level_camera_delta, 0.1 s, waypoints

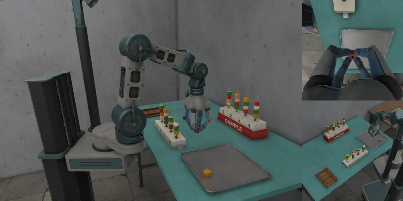R 185 405 859, 0 100 0, 88 -1 -48, 18, tips 0 -18 156, 18 0 157, 0 19 156, -18 0 157. Base. Camera 574, -2 29 96, 100 6 0

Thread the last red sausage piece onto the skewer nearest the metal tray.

R468462562501500501486t500503499i493500497m500494497r507500496 B500500500
